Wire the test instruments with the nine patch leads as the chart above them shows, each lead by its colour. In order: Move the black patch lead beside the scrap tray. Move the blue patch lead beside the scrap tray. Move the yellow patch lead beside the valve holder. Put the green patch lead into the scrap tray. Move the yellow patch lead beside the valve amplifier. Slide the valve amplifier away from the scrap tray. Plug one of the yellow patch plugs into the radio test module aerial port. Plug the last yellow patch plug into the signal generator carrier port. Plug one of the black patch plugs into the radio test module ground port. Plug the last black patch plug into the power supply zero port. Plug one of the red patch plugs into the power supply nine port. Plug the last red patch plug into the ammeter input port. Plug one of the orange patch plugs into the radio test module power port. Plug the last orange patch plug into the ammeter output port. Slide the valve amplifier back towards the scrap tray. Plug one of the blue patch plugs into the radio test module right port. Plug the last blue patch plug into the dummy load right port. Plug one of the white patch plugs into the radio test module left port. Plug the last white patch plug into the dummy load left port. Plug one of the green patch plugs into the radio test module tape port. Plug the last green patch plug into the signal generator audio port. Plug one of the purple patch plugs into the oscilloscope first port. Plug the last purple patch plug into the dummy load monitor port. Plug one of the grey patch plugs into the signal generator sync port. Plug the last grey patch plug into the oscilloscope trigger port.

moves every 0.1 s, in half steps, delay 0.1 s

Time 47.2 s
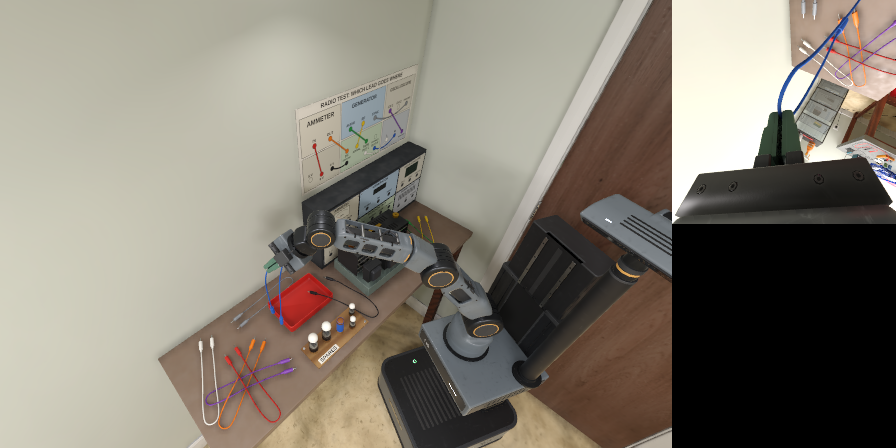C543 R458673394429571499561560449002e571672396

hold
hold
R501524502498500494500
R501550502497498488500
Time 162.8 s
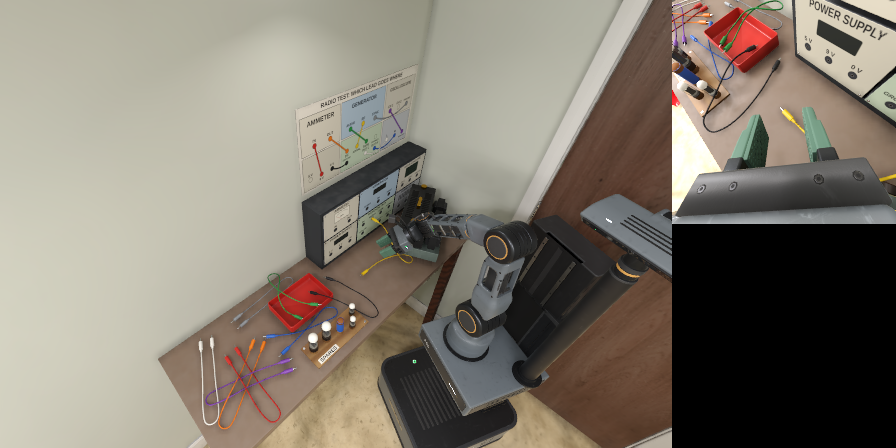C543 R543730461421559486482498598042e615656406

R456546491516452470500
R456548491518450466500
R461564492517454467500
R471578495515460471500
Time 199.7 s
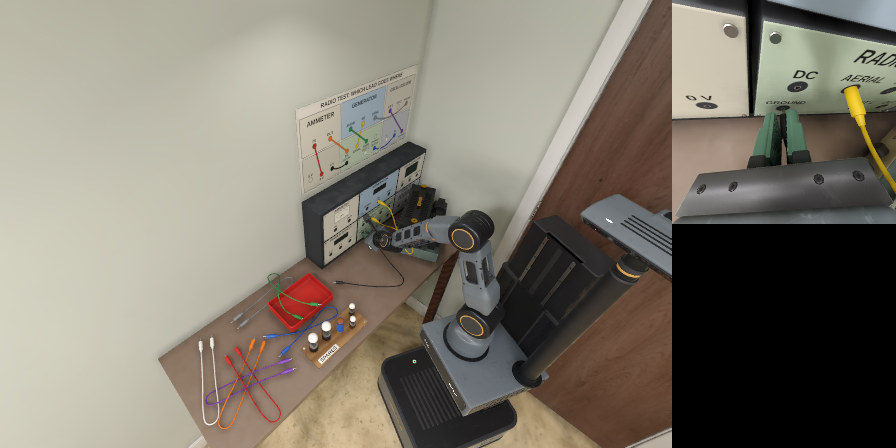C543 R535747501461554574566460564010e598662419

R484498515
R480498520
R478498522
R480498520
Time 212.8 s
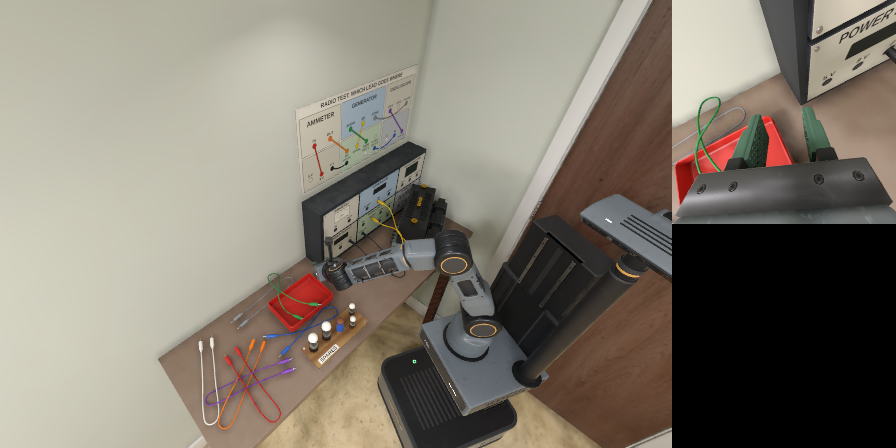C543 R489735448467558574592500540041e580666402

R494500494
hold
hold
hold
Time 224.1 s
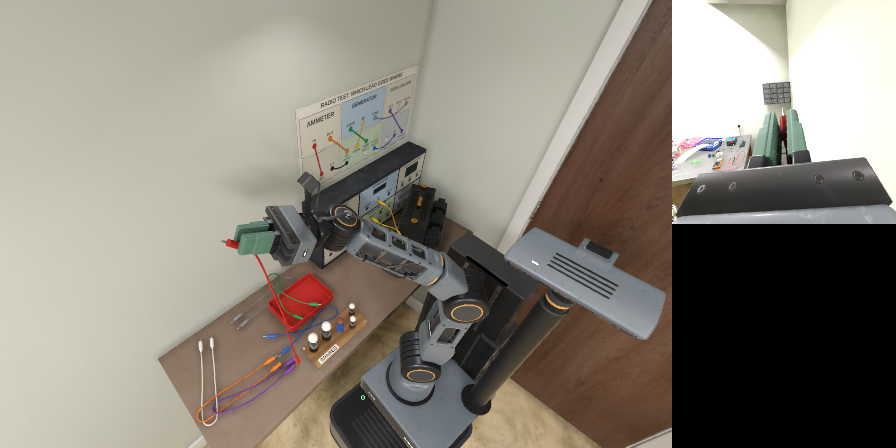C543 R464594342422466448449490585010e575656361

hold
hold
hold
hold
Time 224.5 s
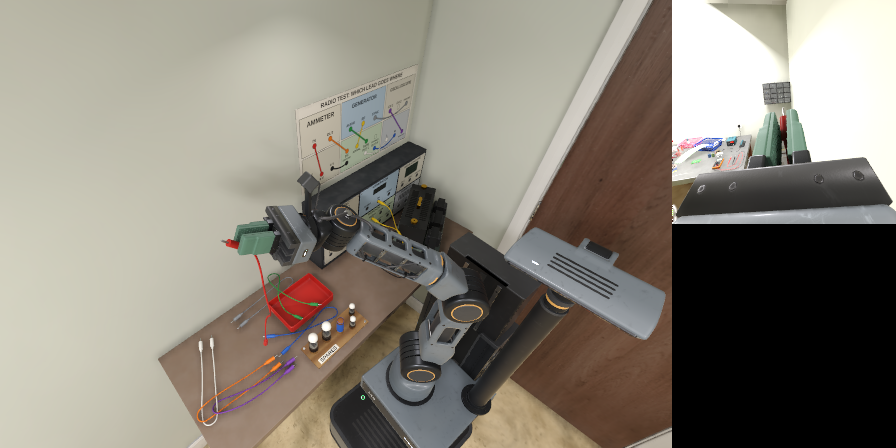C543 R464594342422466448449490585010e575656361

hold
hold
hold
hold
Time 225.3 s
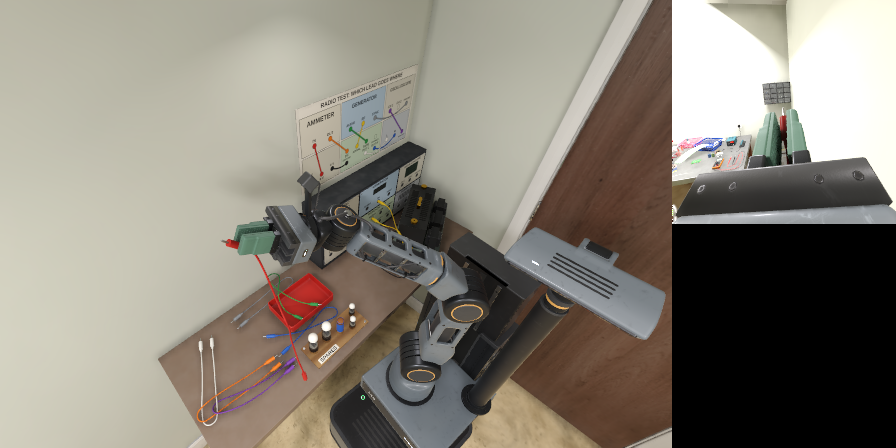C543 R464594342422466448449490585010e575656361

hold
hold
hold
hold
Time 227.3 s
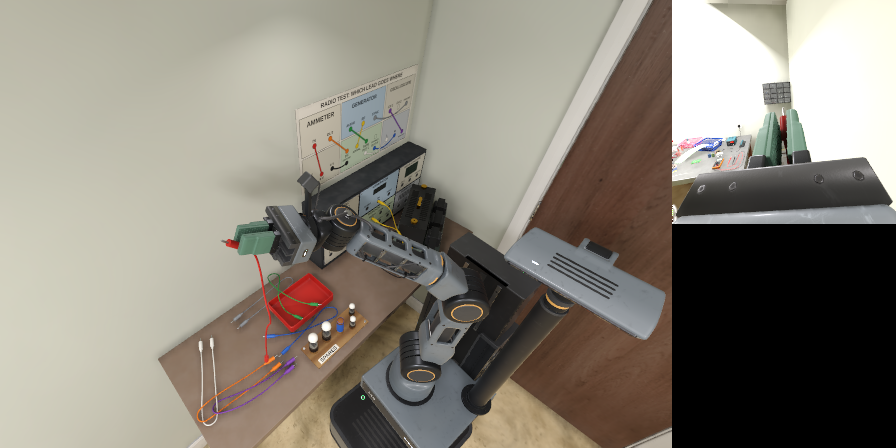C543 R464594342422466448449490585010e575656361

hold
hold
hold
hold
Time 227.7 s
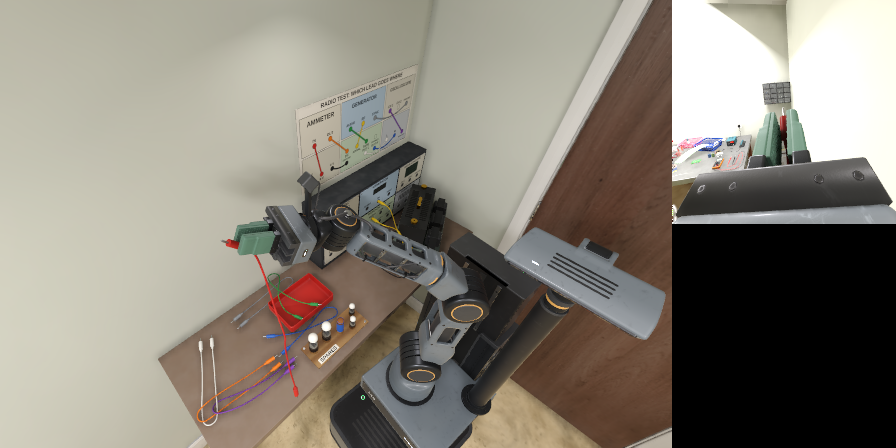C543 R464594342422466448449490585010e575656361

hold
hold
hold
hold
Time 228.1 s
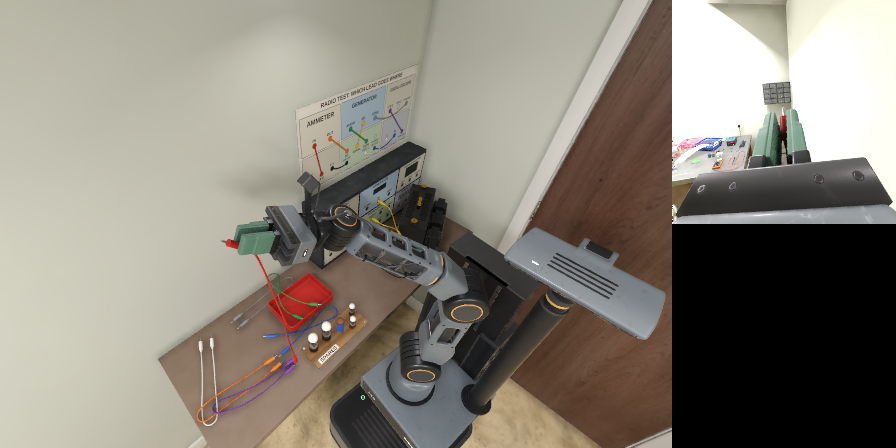C543 R464594342422466448449490585010e575656361

hold
hold
hold
hold
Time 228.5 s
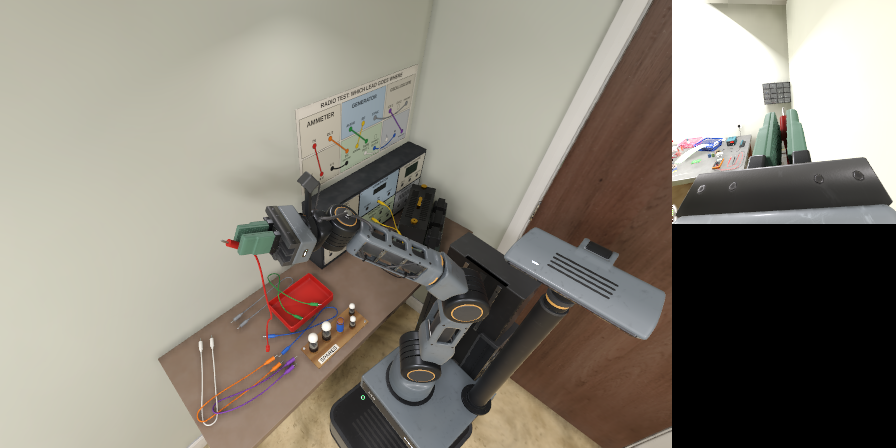C543 R464594342422466448449490585010e575656361

hold
hold
hold
hold
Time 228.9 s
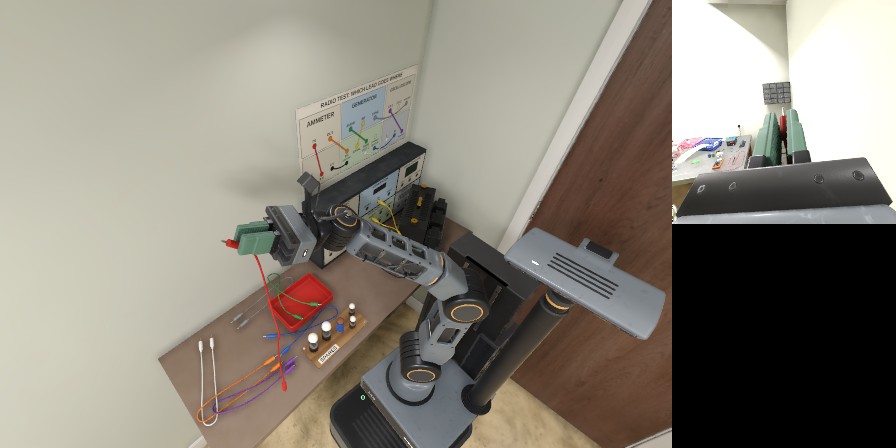C543 R464594342422466448449490585010e575656361

hold
hold
hold
hold
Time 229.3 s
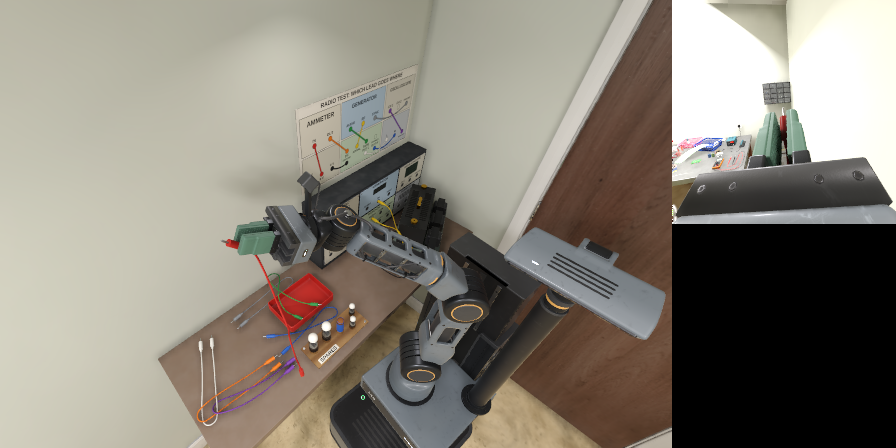C543 R464594342422466448449490585010e575656361

hold
hold
hold
hold
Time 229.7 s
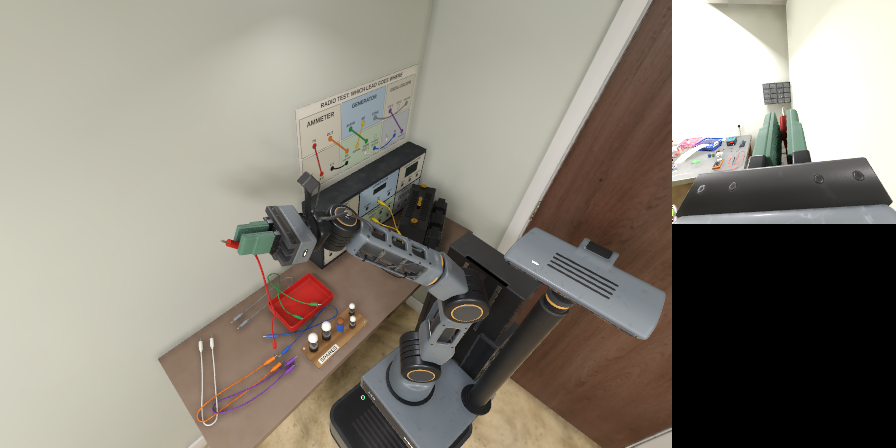C543 R464594342422466448449490585010e575656361

hold
hold
hold
hold
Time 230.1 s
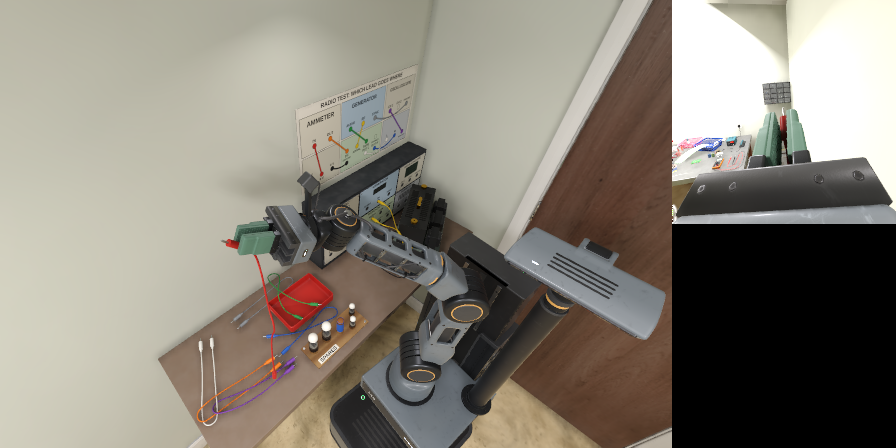C543 R464594342422466448449490585010e575656361

hold
hold
hold
hold
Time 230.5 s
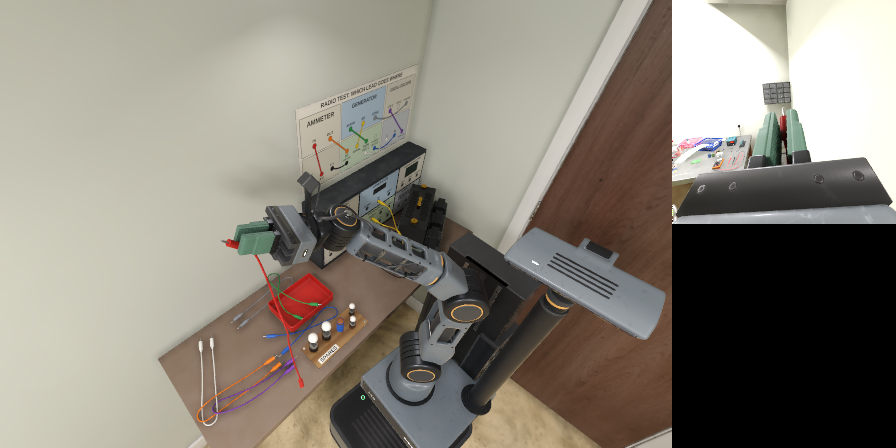C543 R464594342422466448449490585010e575656361

hold
hold
hold
hold
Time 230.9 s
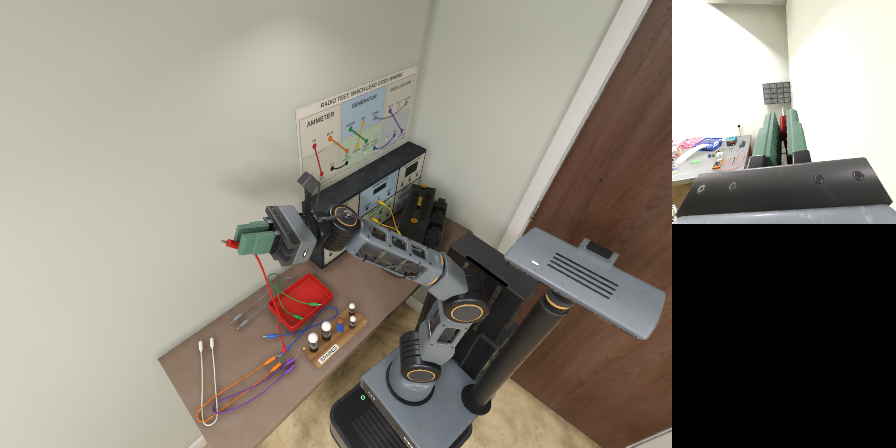C543 R464594342422466448449490585010e575656361

hold
hold
hold
hold
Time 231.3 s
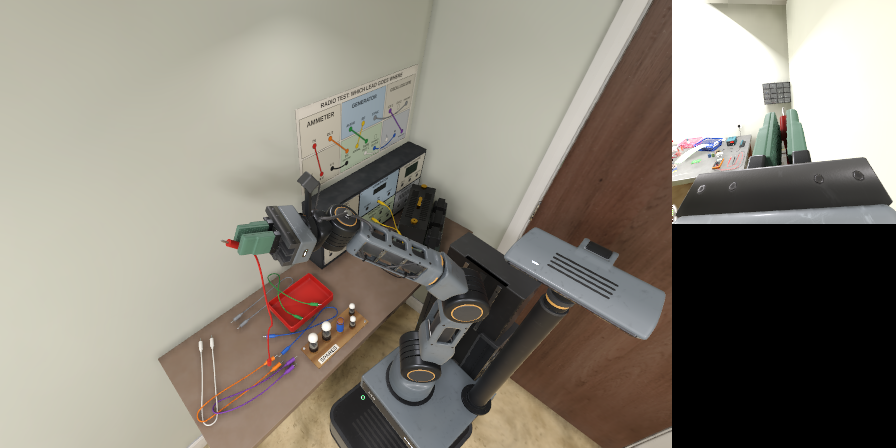C543 R464594342422466448449490585010e575656361

hold
hold
hold
hold
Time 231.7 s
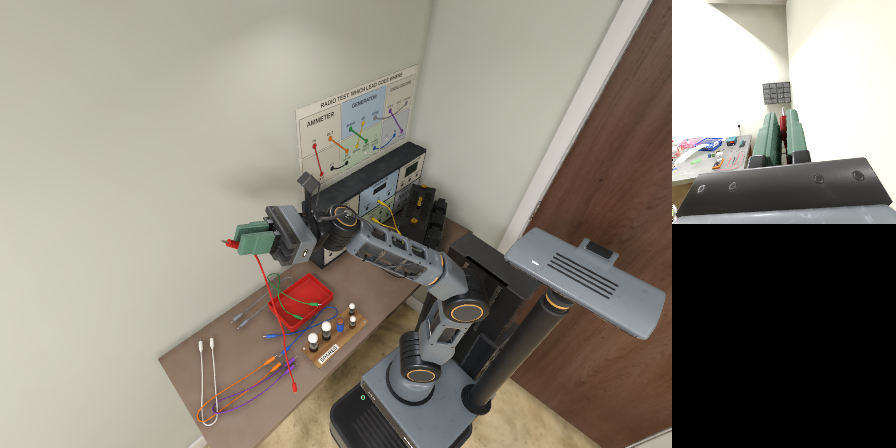C543 R464594342422466448449490585010e575656361

hold
hold
hold
hold
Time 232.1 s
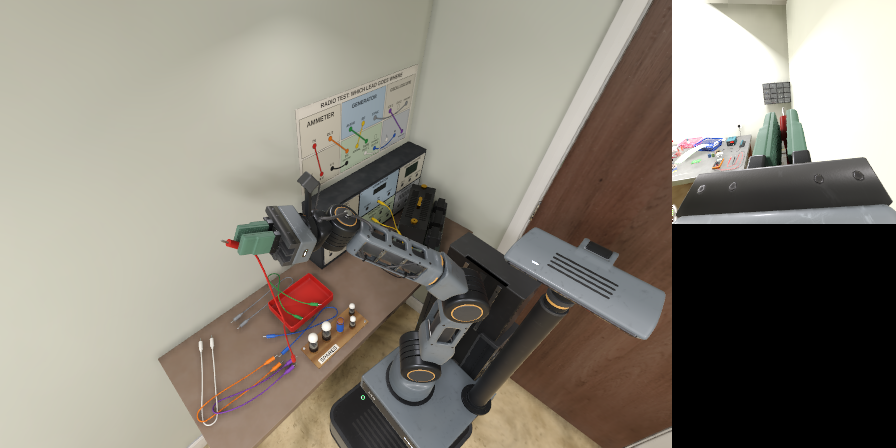C543 R464594342422466448449490585010e575656361

hold
hold
hold
hold
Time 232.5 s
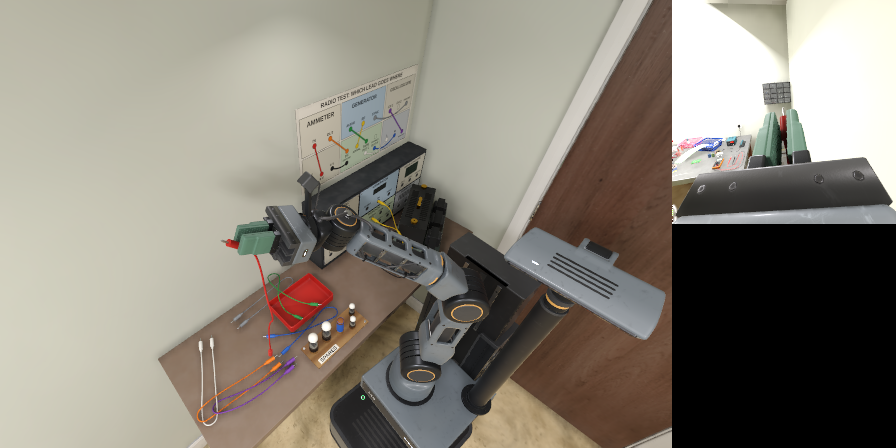C543 R464594342422466448449490585010e575656361

hold
R504506524504506495500
R507510551506512491500
R509510575506518491500
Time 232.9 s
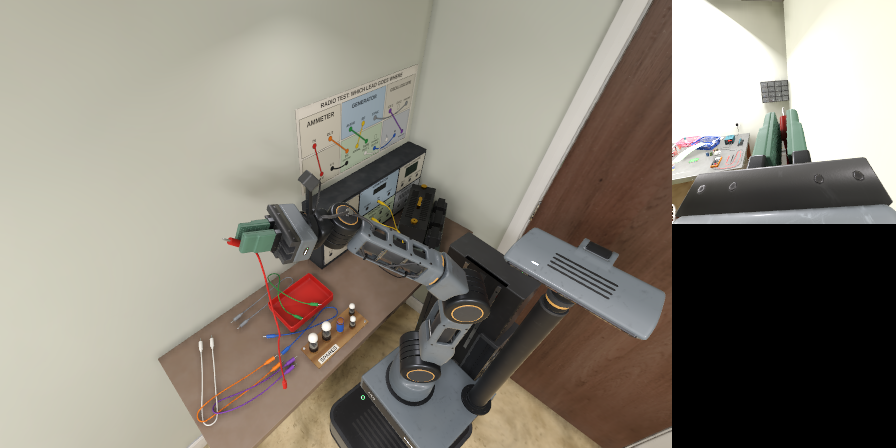C543 R464595346420468450451489586010e575656361

R508508588507524493500
R504508598506530494500
R506504607504532495500
R507506620504536495500
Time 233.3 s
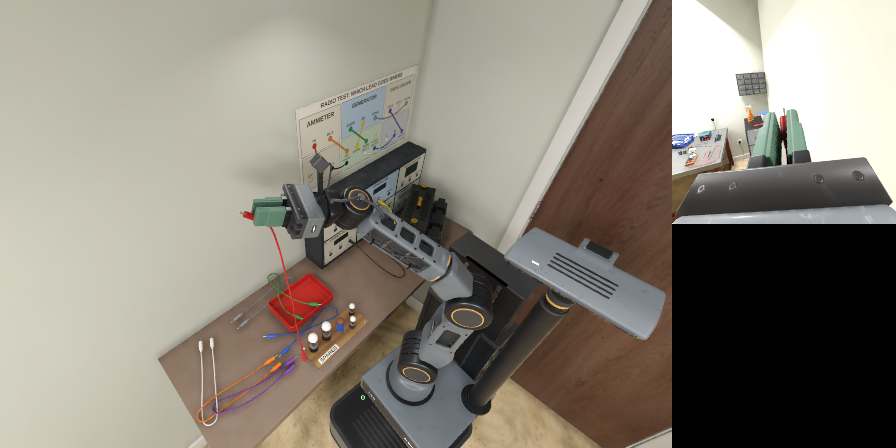C543 R466597365410474464466488593010e577656358

R513508635504542495500
R523510655504550495500
R535506673502554496500
R546496678503556501500
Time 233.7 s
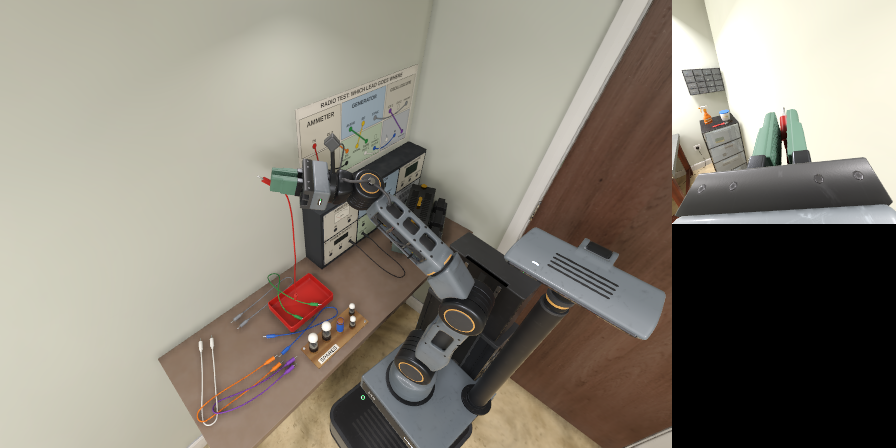C543 R471598399402479497500486599010e574656354

R550488671504554507500
R556488647506550508500
R560492623504544507500
R557494601503536505500
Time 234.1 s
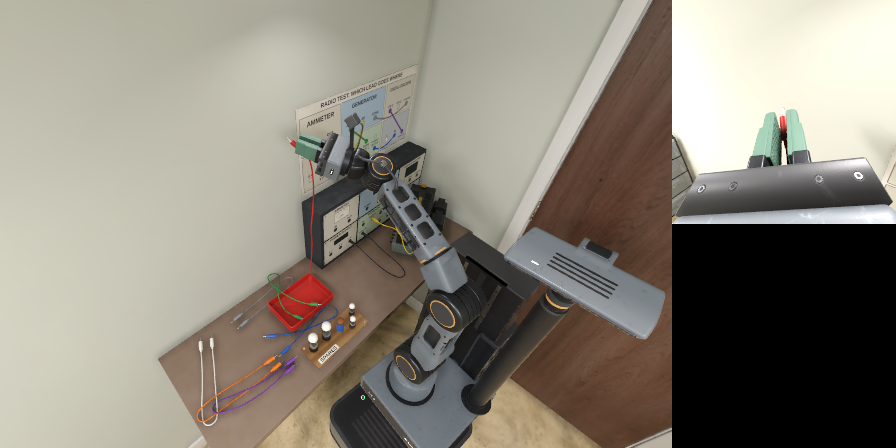C543 R483596430408474529534483592010e569655356

R553498595502532503500
R545500590502530506500
R542496585504530509500
R532492570504524509500
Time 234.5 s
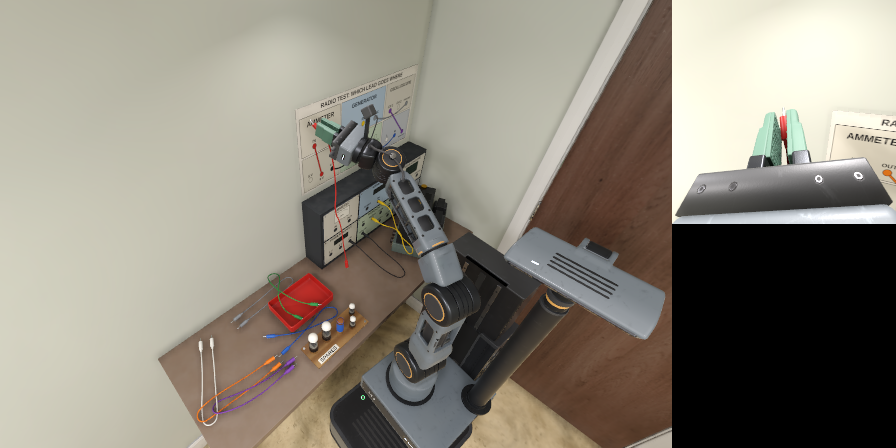C543 R494596449418470548554483582010e566655359

R520492549504518507500
R510494522502510503500
R504498507
hold
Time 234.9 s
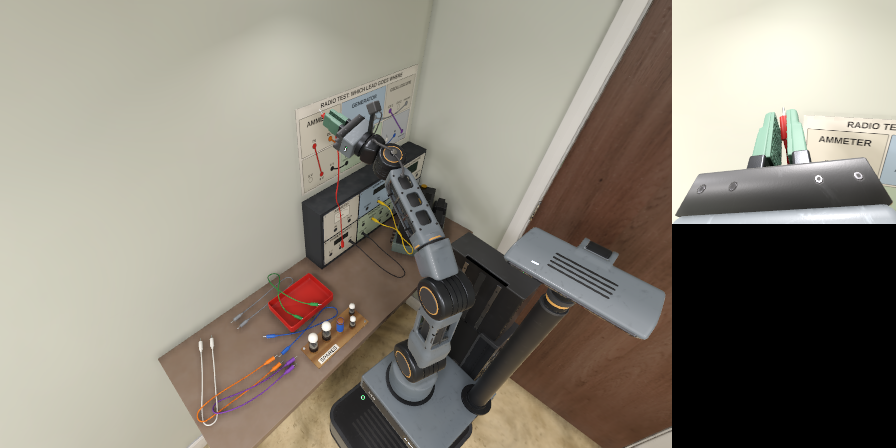C543 R497595455423467554561483577010e565655361

hold
hold
hold
hold
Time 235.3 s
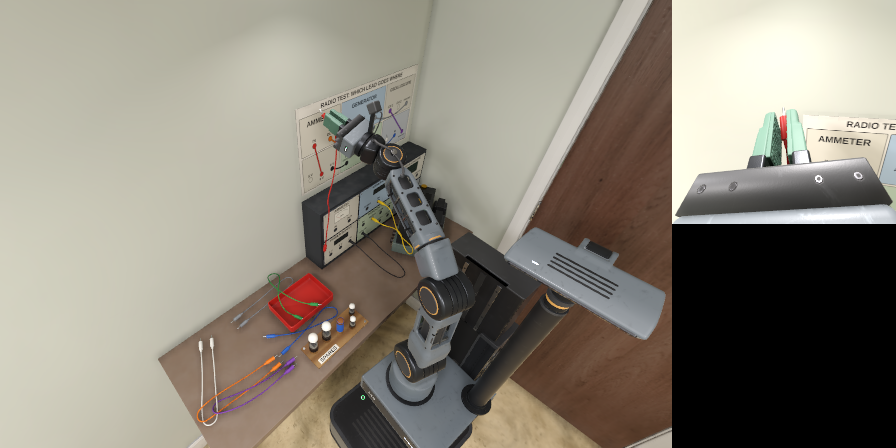C543 R497595455423467554561484577010e565655361

hold
hold
hold
hold
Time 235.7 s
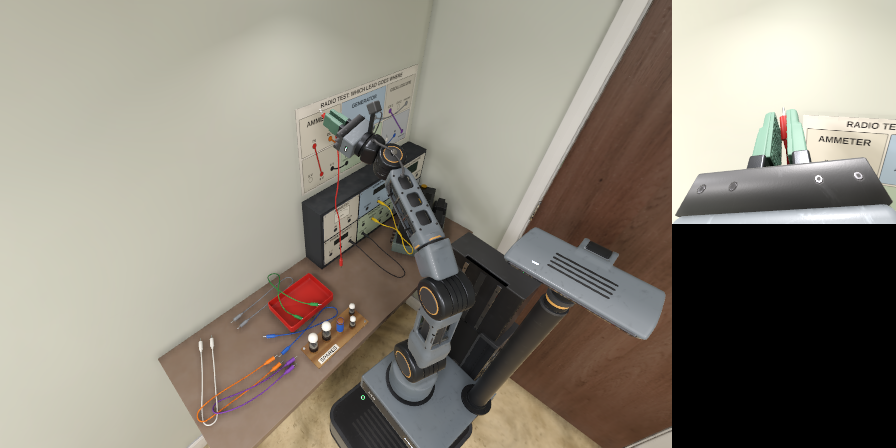C543 R497595455423467554561484577010e565655361

hold
hold
hold
hold
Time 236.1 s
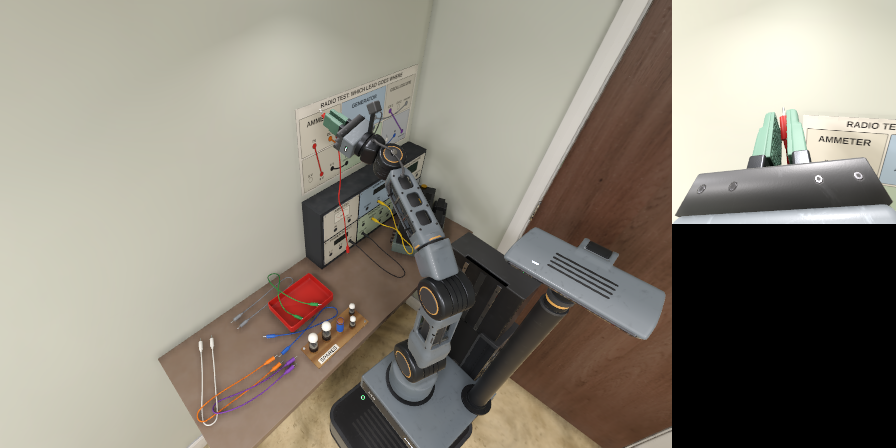C543 R497595455423467554561483577010e565655361

hold
hold
hold
hold
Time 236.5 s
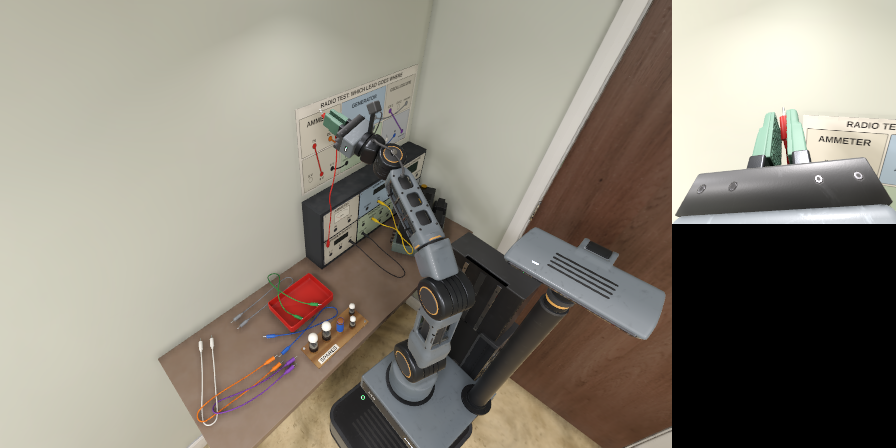C543 R497595455423467554561484577010e565655361

hold
hold
hold
hold
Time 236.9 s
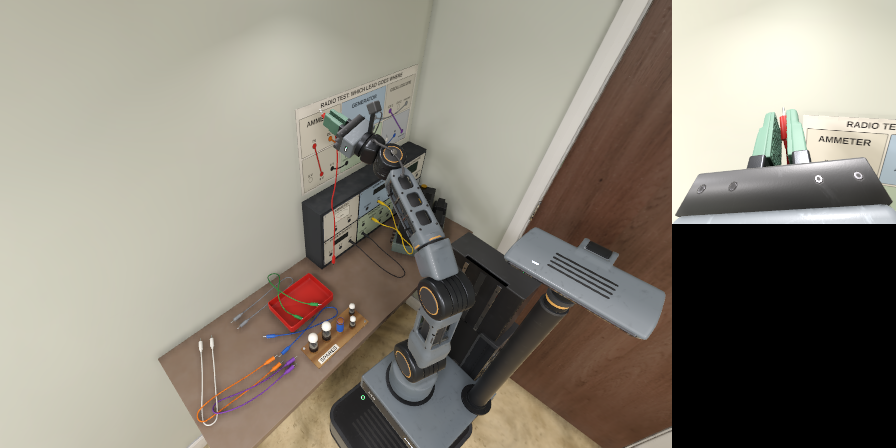C543 R497595455423467554561484577010e565655361

hold
hold
hold
hold
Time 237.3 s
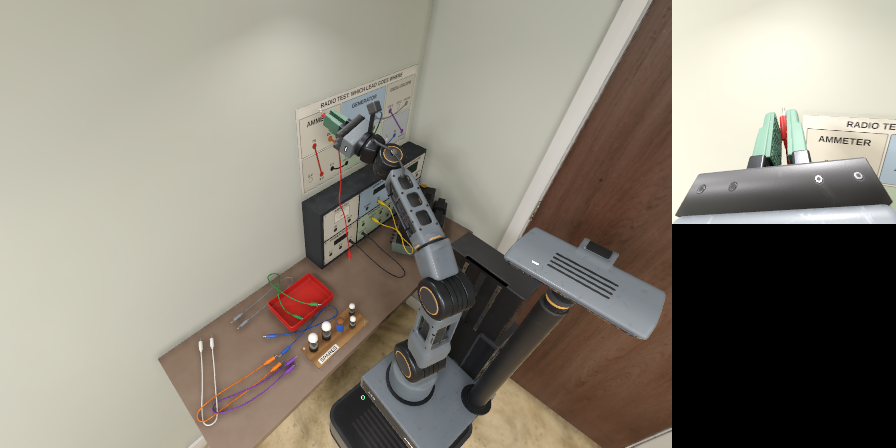C543 R497595455423467554561484577010e565655361

hold
hold
hold
hold
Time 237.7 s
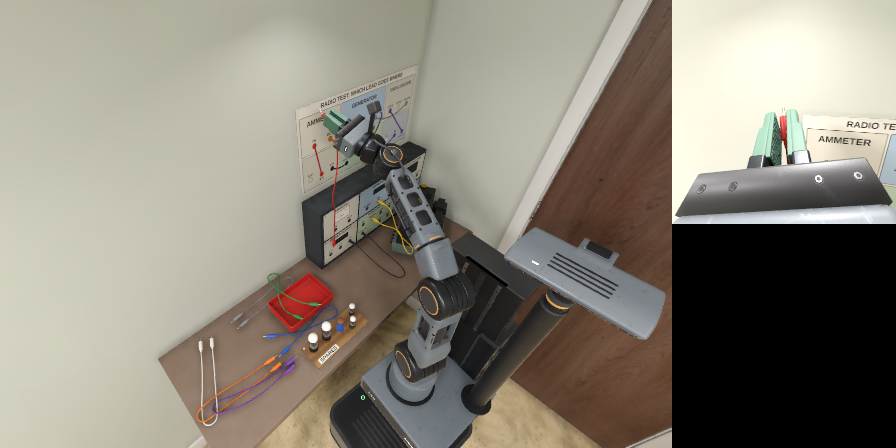C543 R497595455423467554561484577010e565655361

hold
hold
hold
R500504500
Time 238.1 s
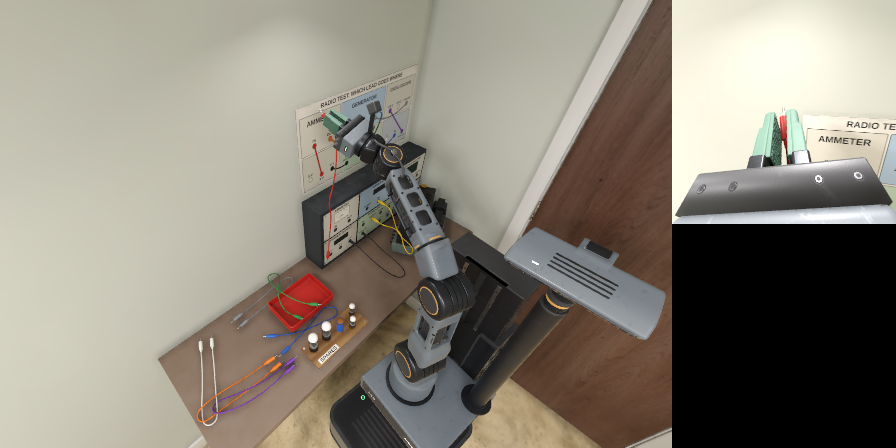C543 R497595455423467554561484577010e565655361

R499524503496500498500
R501552504491500494500
R502588506487502487500
R504616509482504483500
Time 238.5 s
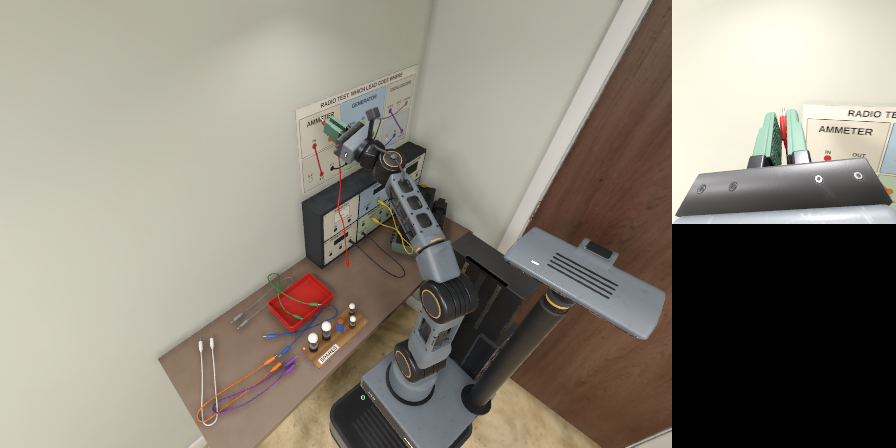C543 R497602456422471555561485578010e566655359

R507634510479504483500
R512642511479504483500
R523640509481506482500
R537638509482506480500
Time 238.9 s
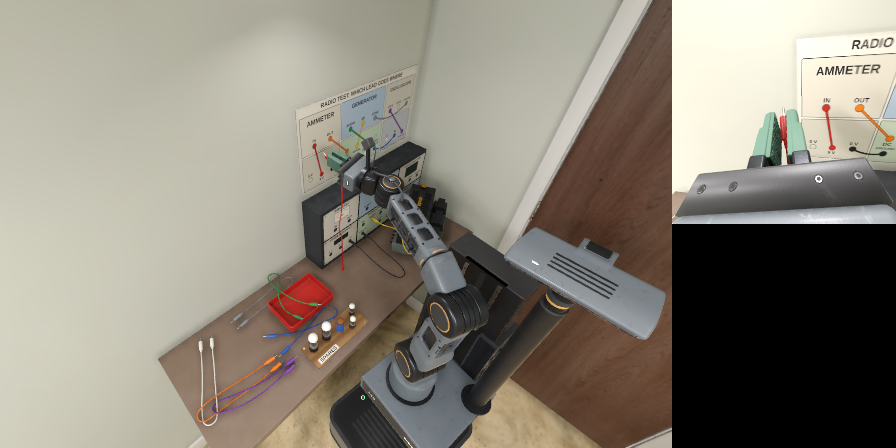C543 R500634458422491562562489578010e569656350

R553632508485508481500
R564630510487510480500
R568626508488512482500
R568626508488512482500
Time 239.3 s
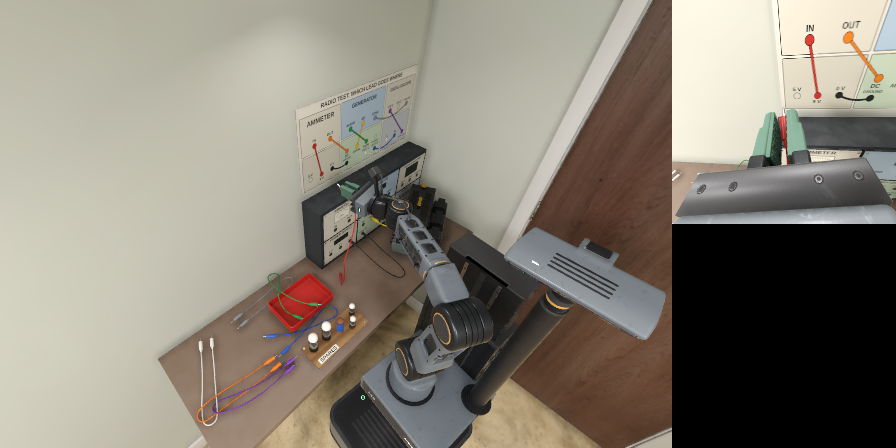C543 R513662459426507567566488574010e569658343

R562628510485512481500
R555632511483510482500
R542636516482508483500
R525638520481506486500
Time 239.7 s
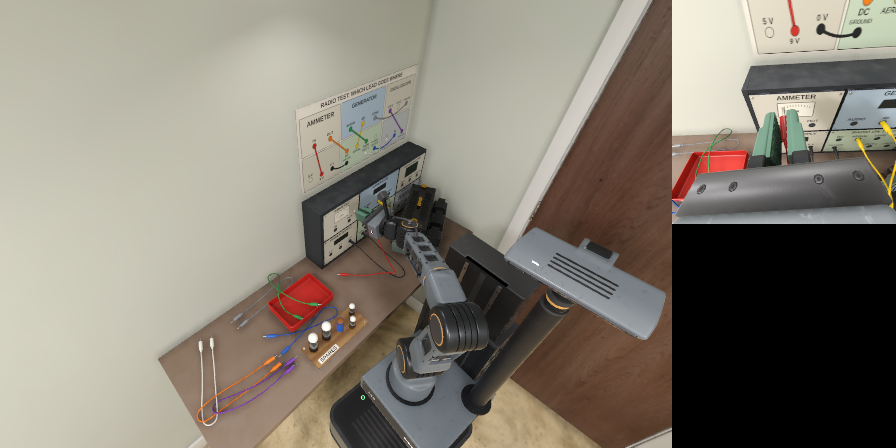C543 R524689461433524570569488571010e566657344

R505640526480504487500
R488638529479504490500
R477636530477502491500
R470634527476502492500
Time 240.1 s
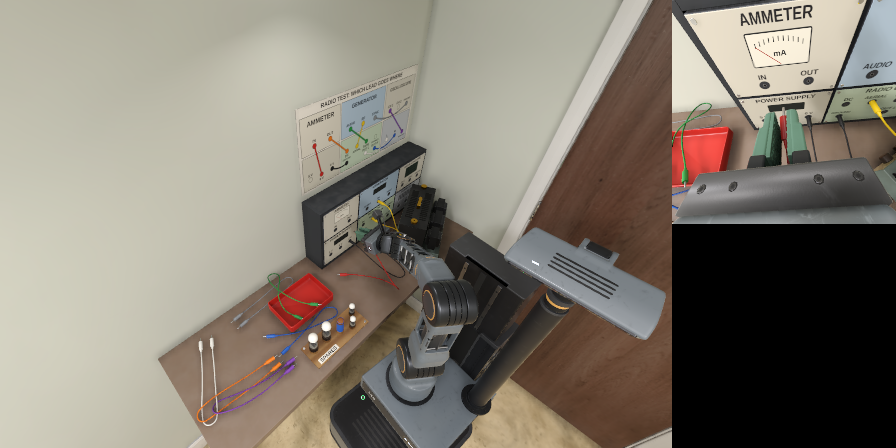C543 R523718467437539567570493571010e565655361

R470626527478502493500
R472614526481504493500
R474582526488504496500
R479550526493502497500
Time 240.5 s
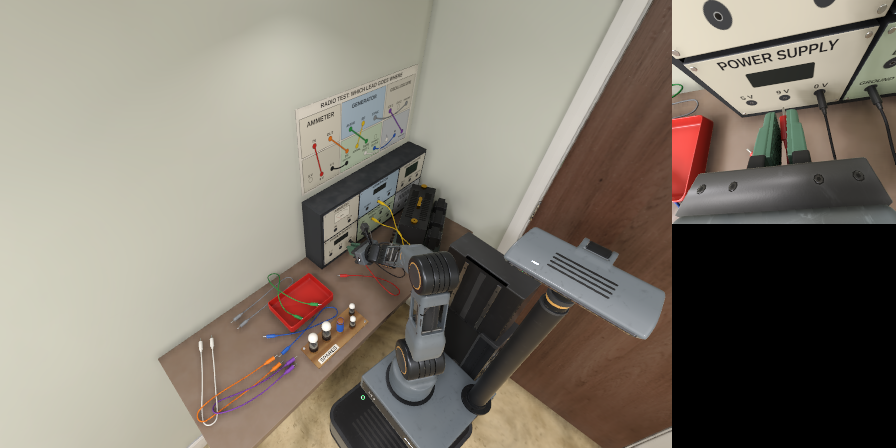C543 R517742472440551562572500570010e560658381

R488522515
hold
hold
hold
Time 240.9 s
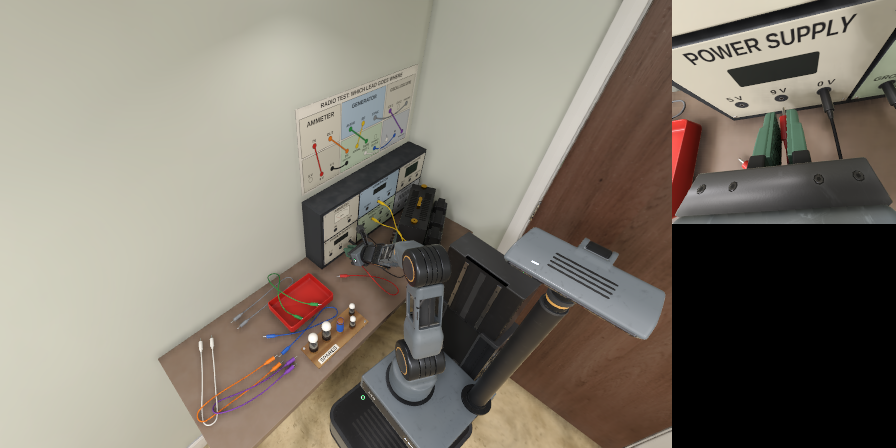C543 R515745474440552561572500570010e559659385

hold
R498496501499502498500
R495494503498502497500
R492496506
R491500508
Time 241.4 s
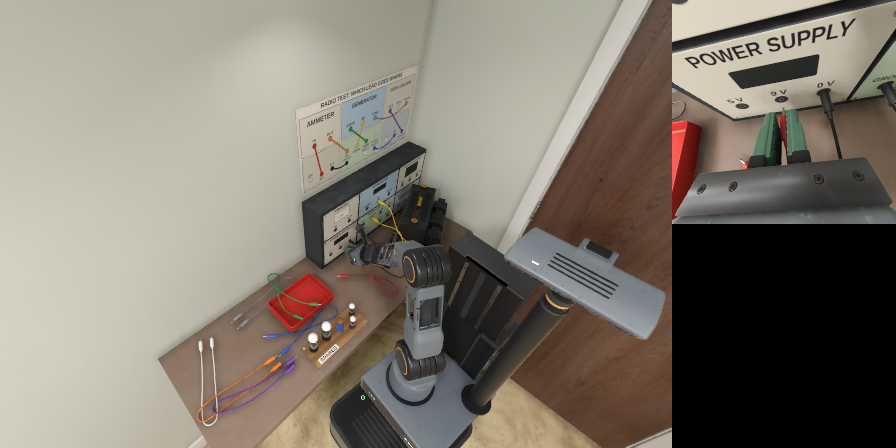C543 R515744475442553561572500569010e559659385

R491500508
R493500507
R493500507
R491500508
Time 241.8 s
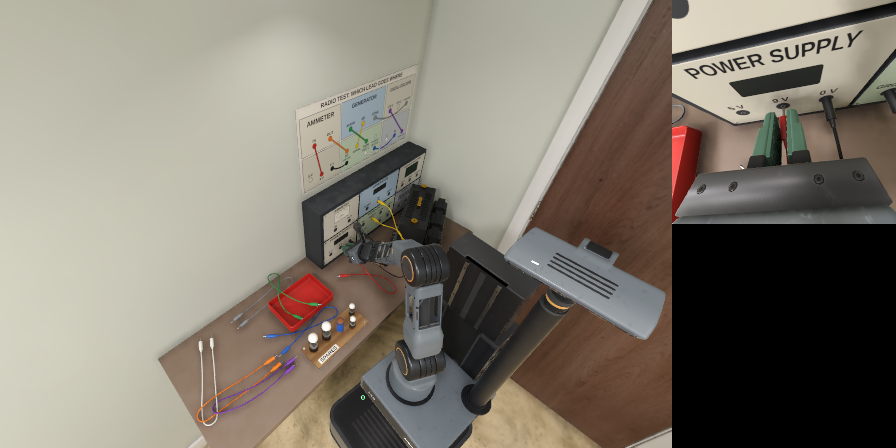C543 R513744476442553561572500569010e558659386

hold
hold
hold
R494498506
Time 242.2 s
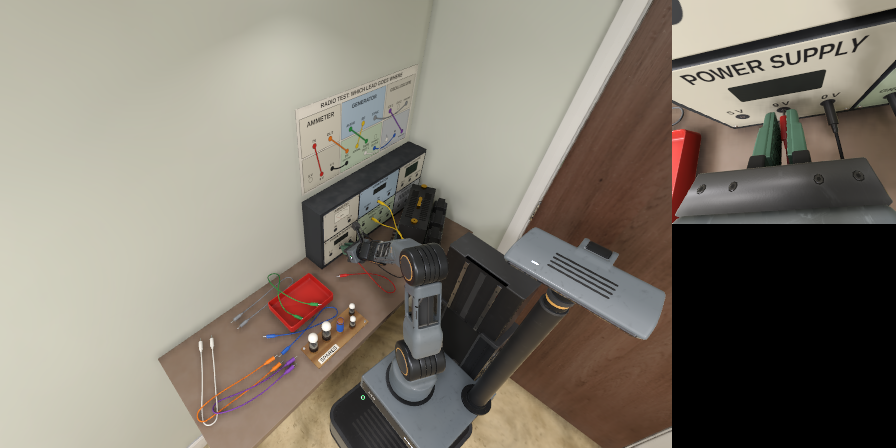C543 R512744477442554561572500569010e558659387

R489498512
R486498514
R483498518
R480496520
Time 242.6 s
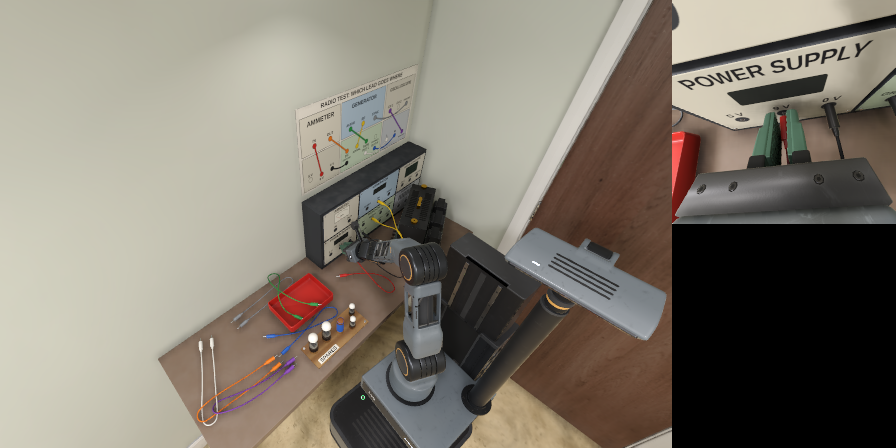C543 R511744478442554561572500569010e557660388

R478496524
R480496520
hold
hold
